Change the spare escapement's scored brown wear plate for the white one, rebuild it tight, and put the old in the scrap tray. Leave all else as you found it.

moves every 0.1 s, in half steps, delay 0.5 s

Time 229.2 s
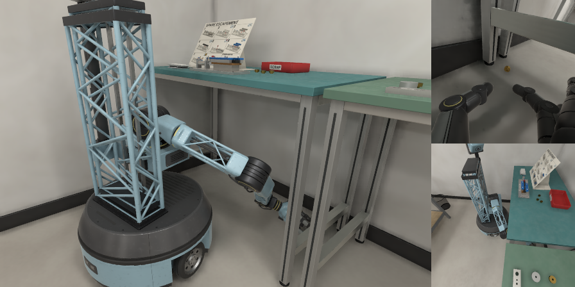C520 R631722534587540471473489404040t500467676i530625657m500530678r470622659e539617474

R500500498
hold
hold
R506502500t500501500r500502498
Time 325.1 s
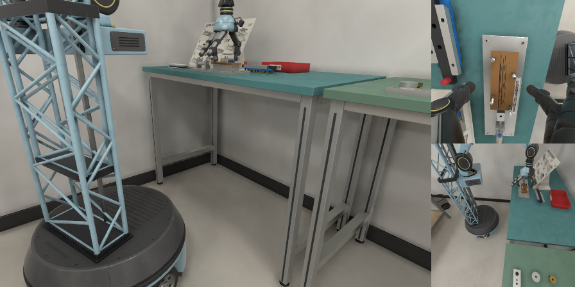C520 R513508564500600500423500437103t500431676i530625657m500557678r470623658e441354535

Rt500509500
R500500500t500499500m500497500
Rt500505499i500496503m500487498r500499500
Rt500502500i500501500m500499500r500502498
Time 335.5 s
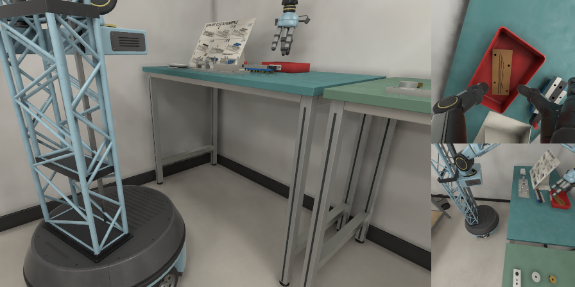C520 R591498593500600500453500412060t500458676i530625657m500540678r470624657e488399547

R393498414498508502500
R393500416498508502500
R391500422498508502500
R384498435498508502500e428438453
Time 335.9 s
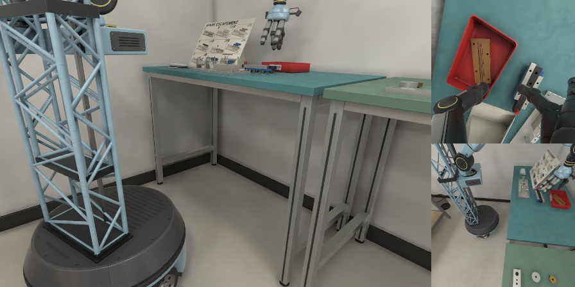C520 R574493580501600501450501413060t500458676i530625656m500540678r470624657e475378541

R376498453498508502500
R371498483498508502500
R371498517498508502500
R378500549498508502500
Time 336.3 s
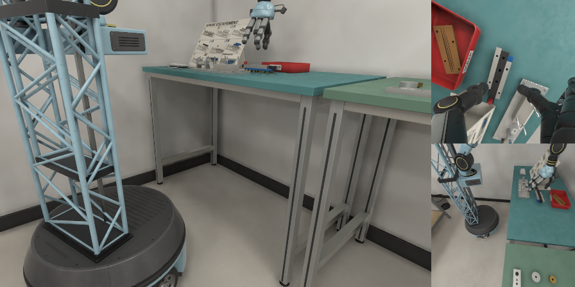C520 R550493560501600501445501417060t500458676i530625656m500540678r470624657e456357530

R389500574498508502500
R398500590498508502500
R406500598500506502500
R421500589500506502500e471502521
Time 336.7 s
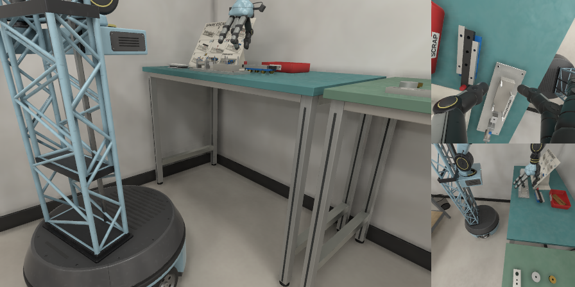C520 R527493552501600501441502420060t500458676i530625656m500540678r470624657e443349523

R443500568
R460500550500504502500
R464500547
R464500545502502500500e475506523
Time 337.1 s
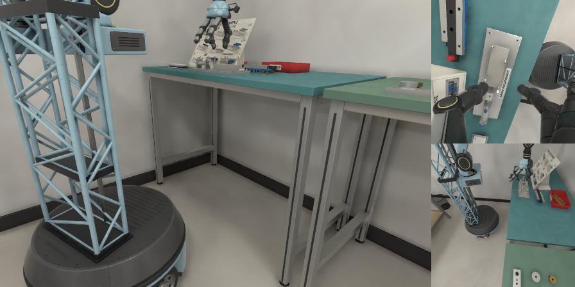C520 R501493568501600500435501424060t500458676i530625656m500540678r470624657e427345525

R464500547502502500500e461510535
R462500549500504500500e452512542
R464500551500504500500e450514544
R464500549500504500500e450516544
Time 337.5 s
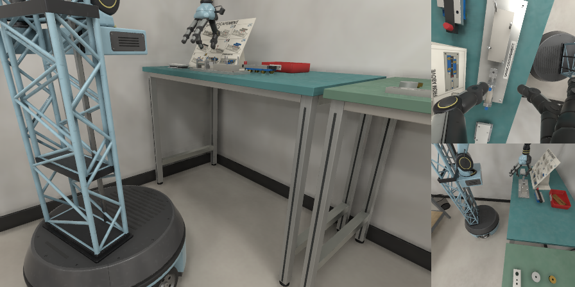C520 R490493581501600499433500426060t500458676i530625656m500540678r470624657e424345528

R462500551e446520546
R458500558500504500500e440526552
R455500564500504500500e434530553
R455500568500504500500e428536555
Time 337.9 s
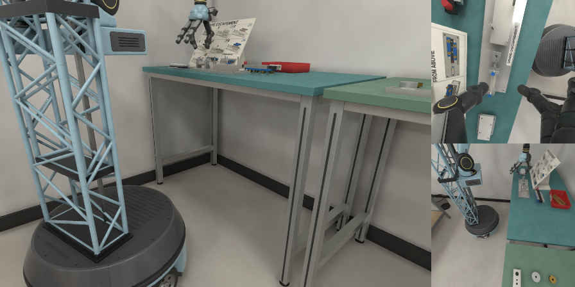C520 R482493591501600500431500427060t500458676i530625656m500540678r470624657e417347534

R451500574500504500500e420546561
R447502582500506500500e409558567
R445502584500506500500e403566568
R449502580502504500500e407572564
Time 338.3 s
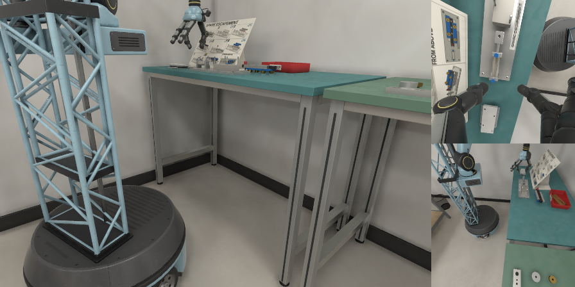C520 R473493604500600500429500430060t500458676i530625656m500540678r470624657e402353547

R451502574502504500500e412576559
R455504568500504500500e416582555
R460506562500504500500e426584549
R464510559e434586545
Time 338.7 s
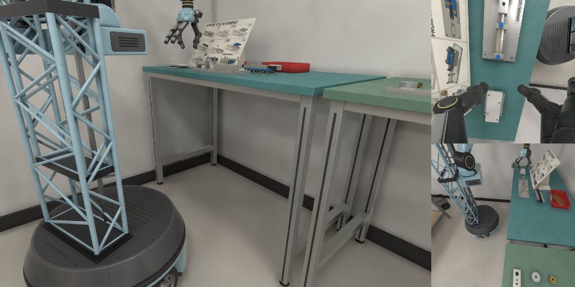C520 R464493617501600499427500432060t500458676i530625656m500540678r470624657e389360557

R466512555502504500500e438592544
R470530547e452586540
R479558533e477570535
R491568518e495546526
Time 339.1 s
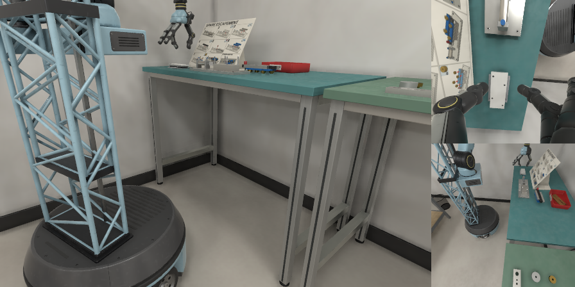C520 R454493633501600499424500435060t500458676i530625656m500540678r470624657e369376569

R500554506e503526516
R500532498e504512508
R500516498
hold
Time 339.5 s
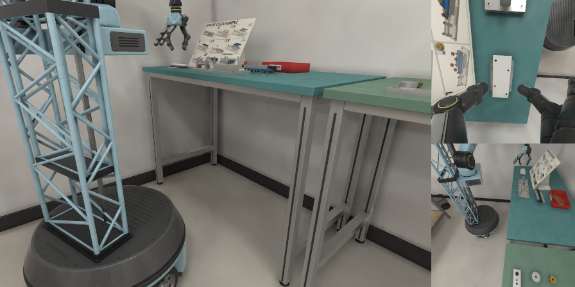C520 R445497646501600500423501436060t500458676i530625656m500540678r470624657e355398580

hold
hold
hold
Rt500492503i500495504m500507502r500496504
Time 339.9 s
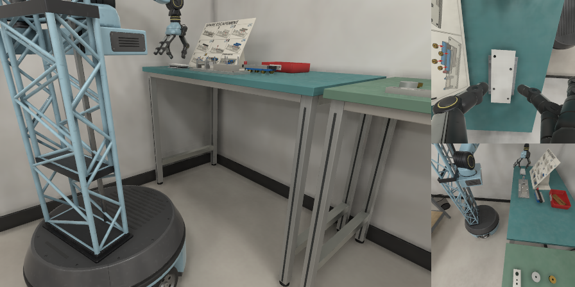C520 R445507648501600500423500436060t500458676i530625656m500540678r470624657e355402582

Rt500476505i500484512m500519504r500485512
Rt500461503i500473518m500537503r500473518
Rt500458498i500471517m500538499r500470517
Ri500479511m500527497r500479511
Rm500518496r500489505
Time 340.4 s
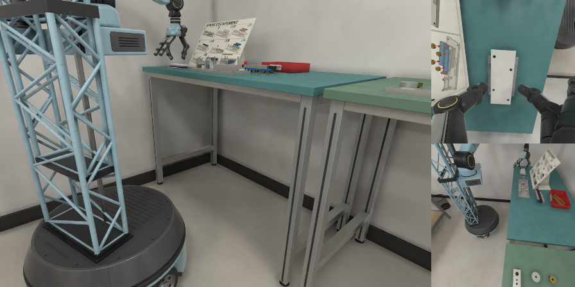C520 R445508648501600500423501436060t500457676i530625657m500540678r470624657e355402582

Rt500492497i500496502
hold
R500502500t500499499i500497501m500499500r500498501
R502506500t500503499i500493500m500494500r500494500
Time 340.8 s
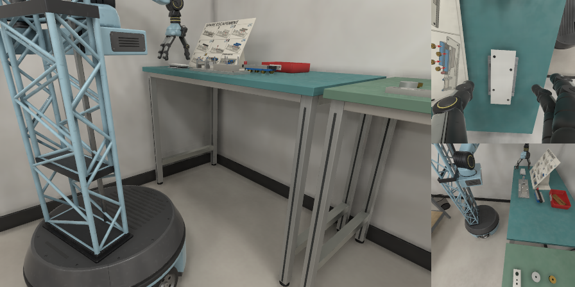C520 R445508648501600500423501436143t500415678i530595676m500581680r470594676e355402582

R504512500t500507500i500490500m500491500r500491500
R504516500t500510500i500489500m500489500r500489500
R502516500t500511500i500490500m500489500r500490500
R502516500t500509500i500490500m500489500r500490500
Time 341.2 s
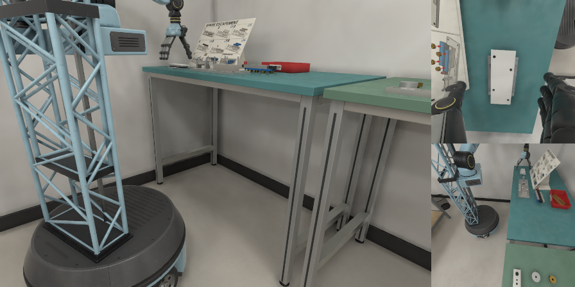C520 R445508648501600500423501437152t500409676i530591678m500590678r470591678e356402582

R502518500t500507500i500489500m500490500r500490500
R502518500t500506500i500489500m500490500r500490500
R502516500t500506500i500488500m500489500r500489500
R500516500t500507500i500489500m500490500r500489500
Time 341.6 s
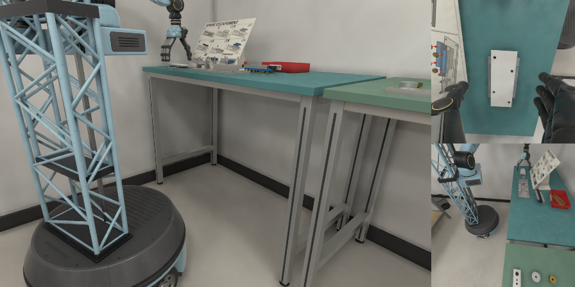C520 R445511648501600500423501436135t500419676i530578678m500577679r470578679e356404583

R500516498t500508500i500488500m500489500r500489500
R500516498t500509499i500488500m500489500r500489500
R500514500t500509500i500489500m500489500r500489500
R500510500t500510500i500495500m500496500r500490500
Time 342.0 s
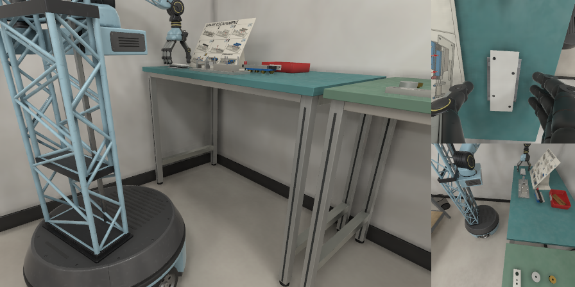C520 R446514648501600500423501437115t500427677i530565678m500565679r470566679e357405584

Rt500510500i500496500m500496500r500495500
Rt500511500m500497500r500497500
Rt500510500
Rt500501500i500497500r500497500
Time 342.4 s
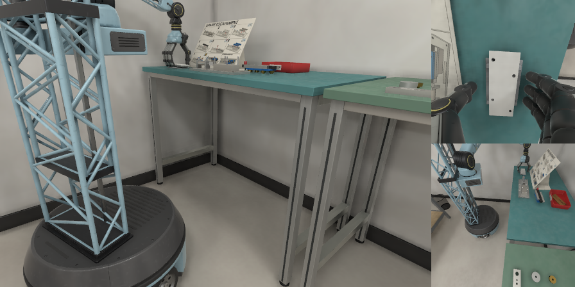C520 R445518648501600500423501436093t500435676i530551678m500552679r470553678e357407585

Rt500509499i500493499m500493499r500493499
Rt500502500i500498500m500497500r500498500
Rt500505500i500496500m500495500r500496500
Rt500506500i500495500m500495500r500495500
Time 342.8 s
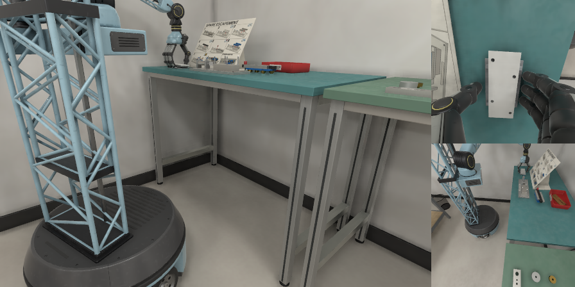C520 R445518648501600500423501436080t500445676i530548678m500548679r470548678e357407585

Rt500509500i500495500r500495500
Rt500511500i500495500m500495500r500495500
Rt500505500i500495500m500495500r500495500
Rt500505500r500499500
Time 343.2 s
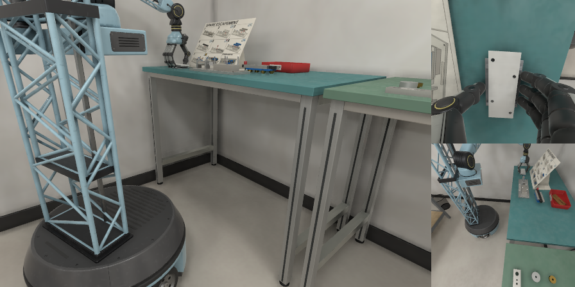C520 R445518648501600500423501436070t500451676i530543678m500544678r470544678e357407585

Rt500509498i500496499m500496499r500495499
Rt500518495i500492498m500492498r500490498
Rt500525492i500488497m500488497r500486497
Rt500523493
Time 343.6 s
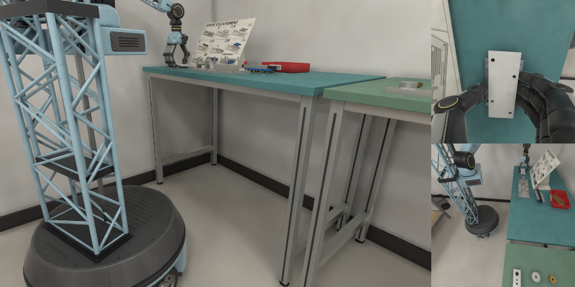C520 R445518648501600500423501436056t500459676i530538678m500538678r470539678e357407585

Rt500523494i500486497m500485497r500484497
Rt500522494
Rm500486497
Rt500521494r500486497
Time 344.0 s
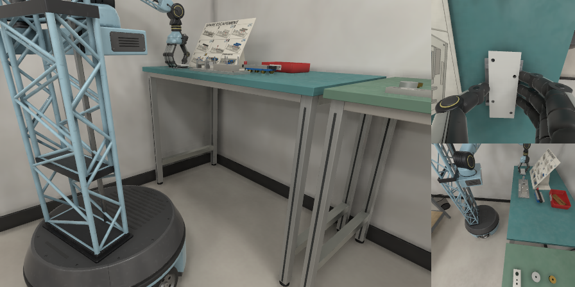C520 R445518648501600500423501436053t500461676i530537678m500538678r470538678e357407585

R500496500i500487497m500487497r500487497
R500486500t500520495i500487498e496500500
R500470500e496492496
R500452500e498478488
R500436498e501470484
R504424494e501466482
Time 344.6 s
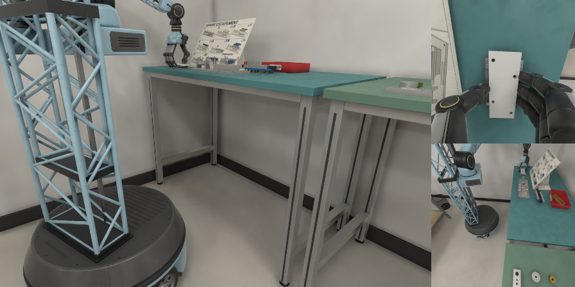C520 R445518648501600500423501436052t500462675i530537678m500537678r470537678e357407585

R513422486t500520495i500488498m500489498r500488498
R531430463
R550444438
R571466415t500519496e531462487
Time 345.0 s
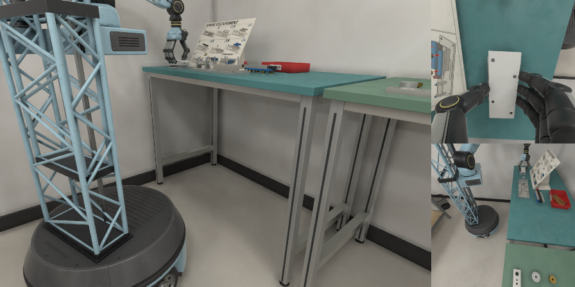C520 R445511648501600500423501436052t500461676i530537678m500537678r470537678e356405584

R582486401i500489498e538470493
R588498393e546472498
R588498393r500489498e552470498
R588498393498500500500e556474500
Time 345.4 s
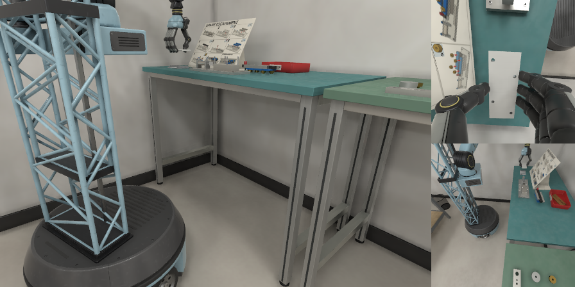C520 R450496642501600500423501436053t500462676i530537678m500537678r470537678e357396580

R588500395t500518496i500490498m500490498r500490498e560478500
R588500393e566480501
R588498391t500517496e570480501
R588498391m500491498e574482501
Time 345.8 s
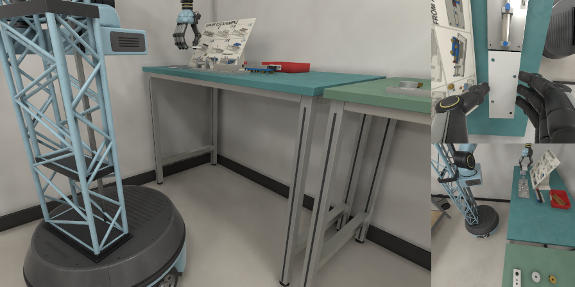C520 R469493619500600501423501436053t500461676i530537678m500537678r470537678e367387577

R588498393e578484499
R588498395e584488497
R586500397e586490495
R576506407e580496497
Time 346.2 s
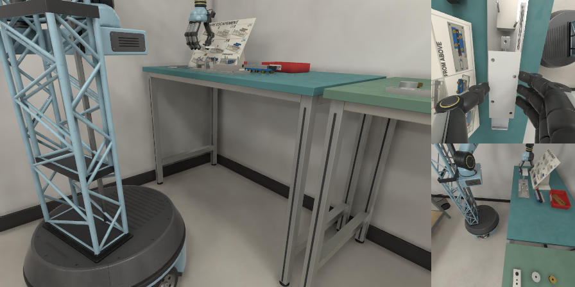C520 R485494600500600500423500436053t500461676i530537678m500537678r470537678e377383577

R563510424
R536518455
R515526483
R500524498
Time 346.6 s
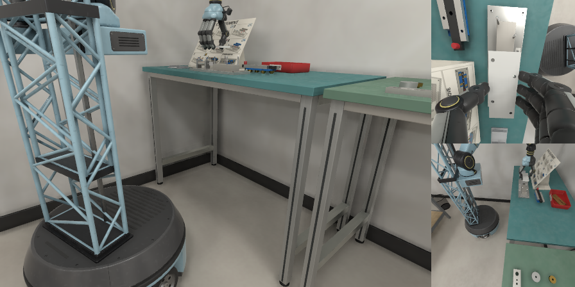C520 R503493578500600500423500436053t500461676i530537678m500537678r470537678e394379576

R500514502
R500508502
hold
R498502500
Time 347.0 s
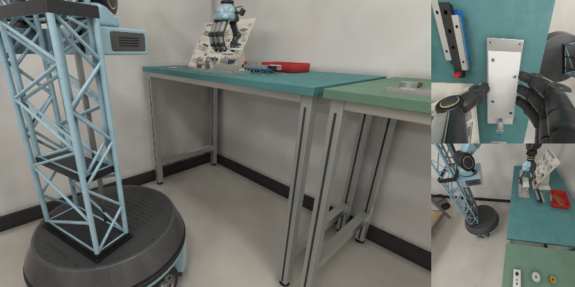C520 R514497564500600500423500436053t500461676i530537678m500537678r470537678e410379576

hold
hold
hold
R498504502
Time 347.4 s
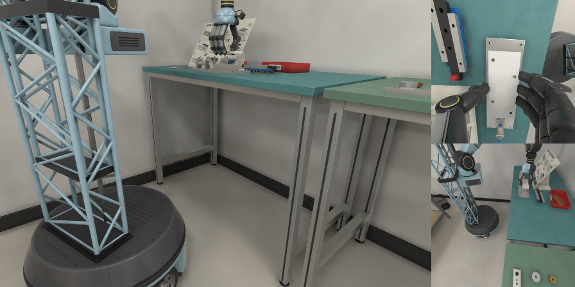C520 R514500565500600500423500436053t500461676i530537678m500537678r470537678e410380577

R496506502500502500500
R496510502
R498512500500502500500
R500512500
R500510500
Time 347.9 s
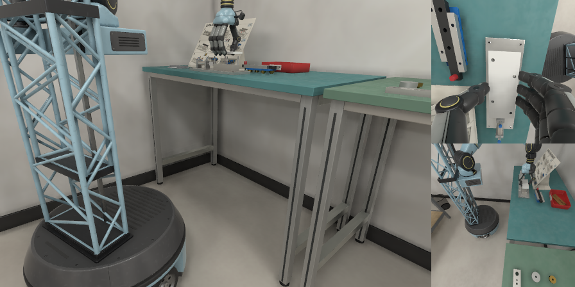C520 R514500565501600500423500436053t500461676i530537678m500537678r470537678e410380577

R500508500
hold
R498504500
hold
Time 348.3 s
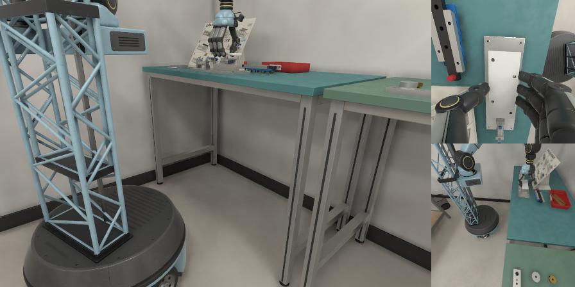C520 R513502565501600500422500437053t500461676i530537678m500537678r470537678e410381578

hold
R500508500
R498518500
R498528500
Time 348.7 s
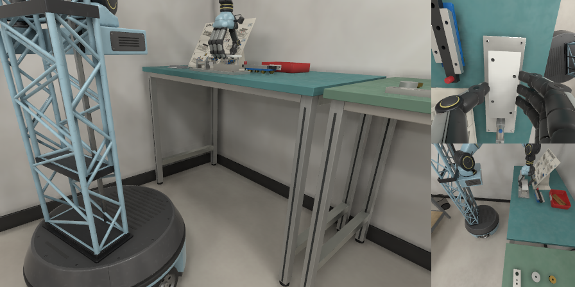C520 R513504565501600500422500437053t500461676i530536678m500537678r470537678e411382578

R498530500
R500528500e508518512
R498522500
R498514500
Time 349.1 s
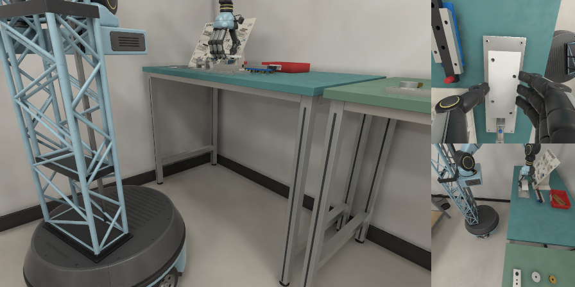C520 R513505565501600500422500437053t500461676i530536678m500537678r470537678e411382579

R498508500
hold
hold
Rt500514497i500492498m500493499r500492499
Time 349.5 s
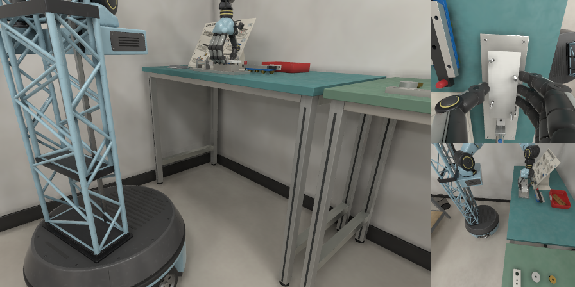C520 R513510565501600500422500437053t500461676i530536678m500537678r470537678e413385580

Rt500505500i500497500m500498500r500497500
Rt500499500i500501500m500501500r500501500
R500502500
Ri500501500m500501500r500501500
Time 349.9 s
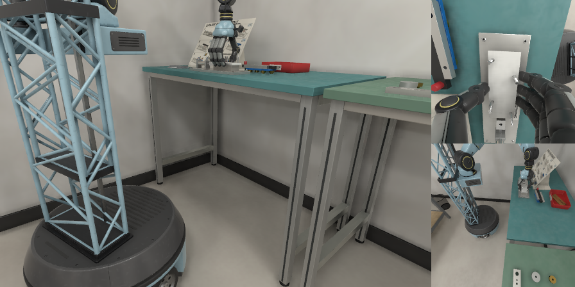C520 R513512565501600500422500437055t500459676i530537678m500537678r470537678e413386581

Rt500500499i500501500m500501500r500501500
Rt500498500i500503500m500503500r500503500
Rt500493500i500508500m500507500r500507500
Rt500491500i500509500m500508500r500508500
Rt500494500i500506500
Ri500503500
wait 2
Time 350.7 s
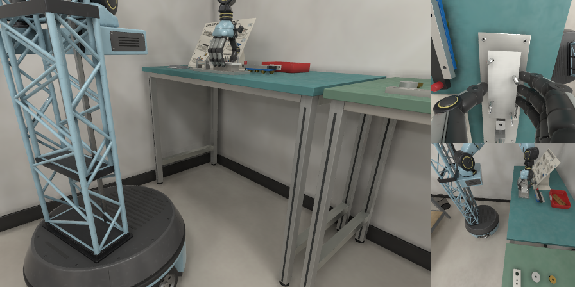C520 R513512565501600500422500437059t500457676i530539678m500539678r470539678e414386581

hold
hold
R500498500
R500494500
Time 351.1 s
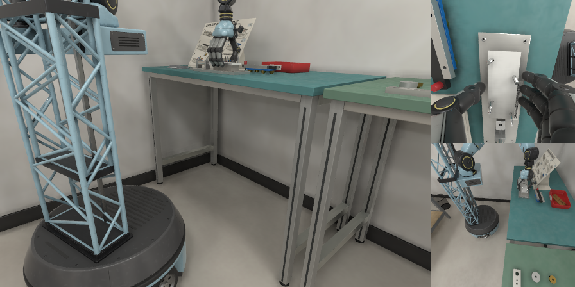C520 R513512565501600500422500437072t500451676i530546678m500546678r470546678e414386581

R500482500
R500470500
R500450500
R504436500
R524430503500498500500e499482486
R552438506
R590462509500496502500
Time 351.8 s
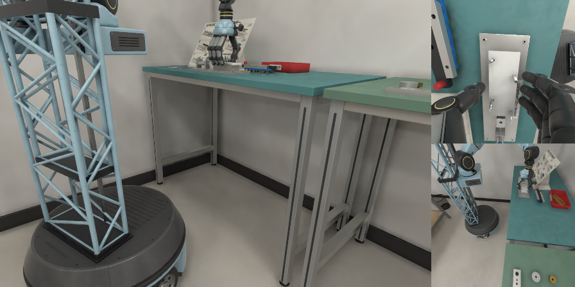C520 R513510565501600500422500437072t500451676i530546678m500546678r470546678e413385581

R620486513500492502500
R636502513500492500500
R636506515500492498500e614554504
R614524512502494498500e600556504
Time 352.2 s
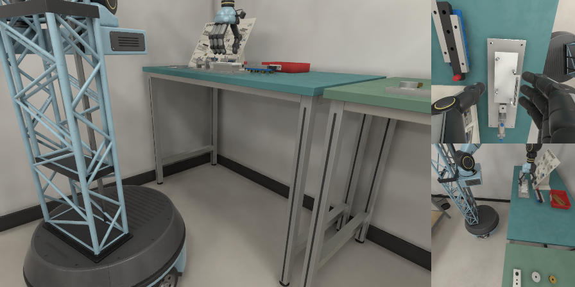C520 R516497565501600500423501437072t500451676i530546678m500546678r470546678e410380577

R584548509502496498500
R546554506502498498500
R516542503
R504524500
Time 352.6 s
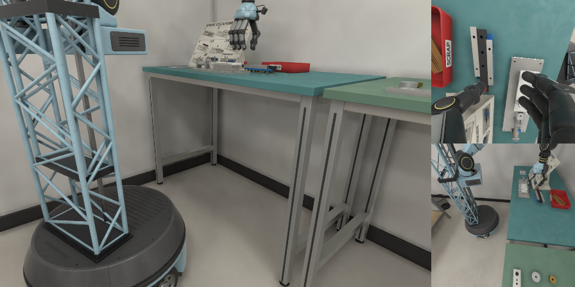C520 R541494568500600499426499433072t500451676i530546678m500546678r470546678e429385578

R500514500
hold
hold
hold
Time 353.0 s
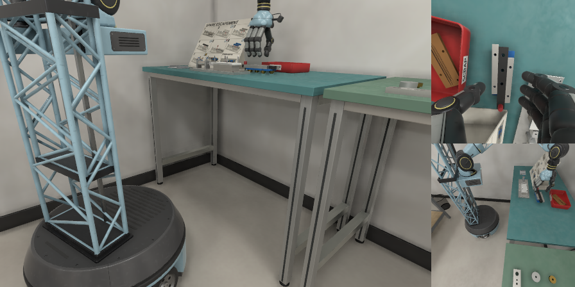C520 R556502570500600499427499431072t500451676i530546678m500546678r470546678e446396579

R498508500
R498520502
R498536502
R500546502
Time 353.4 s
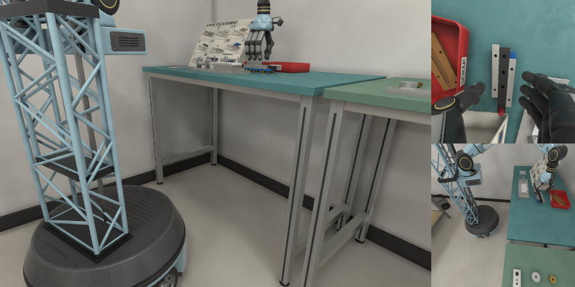C520 R556505570500600500427500431072t500451676i530546678m500546678r470546678e447398579

R500542500
R500528498e506518508
R500512498
hold
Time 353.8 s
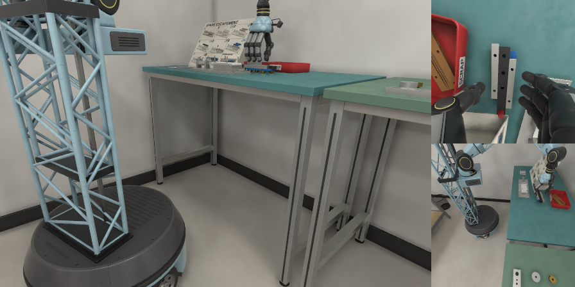C520 R556507570501600500427500431072t500451676i530546678m500546678r470546678e447398579

hold
hold
R500500500t500504500i500496500m500497500r500496500
Rt500507500i500493500m500493500r500493500
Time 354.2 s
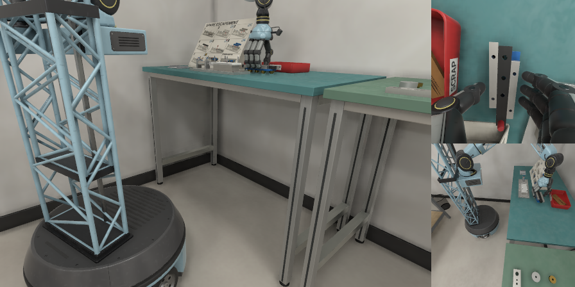C520 R556515570500600500427500431072t500451676i530546678m500546678r470546678e448403581

Rt500510500i500490500m500490500r500490500
Rt500503500i500499500m500499500r500499500
Rt500512498i500494499m500494499r500494499
Rt500502500i500498500m500498500r500498500
Rt500504500i500495500m500495500r500495500
Rt500506499i500497500m500498500r500497500
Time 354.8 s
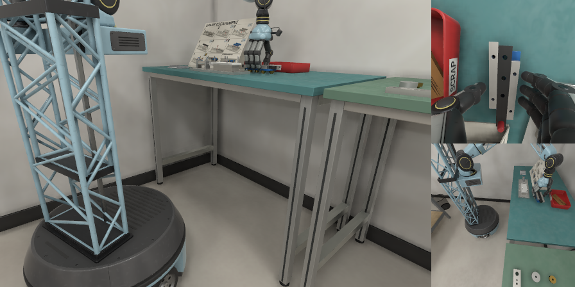C520 R556515570501600500427500431068t500453676i530544678m500544678r470544678e448403581

Rt500517496i500492499m500493499r500492499
Rt500528491i500487497m500487497r500487497
Rt500528491i500485497m500486497r500486497
Ri500484497m500485497r500484497
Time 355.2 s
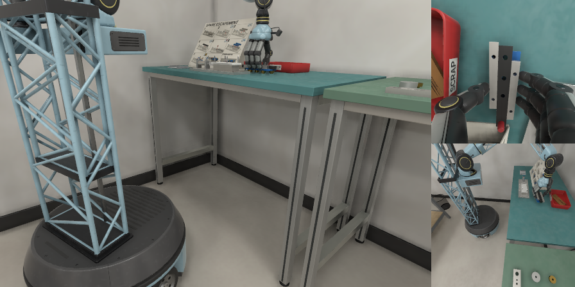C520 R556515570501600500427500431054t500460676i530538678m500538678r470538678e448403581

Rt500525493i500485497m500486497r500485497
Rt500524493i500486497r500486497
Rt500522494i500487497m500487498r500487497
Rm500488497
Rt500521494i500488497m500488497r500488497
Rm500489498
Rt500521495
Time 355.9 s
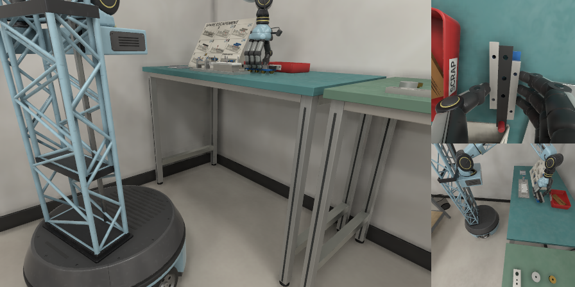C520 R556515570500600500427500431051t500463675i530537678m500537678r470537678e448403581

R500494500
R500482500
R500464500t500521494
R500446500r500489498
R496436500i500489498
R490430500t500520495e478468489
R474428497e464462491
R448434494500502500500m500490498e444454492
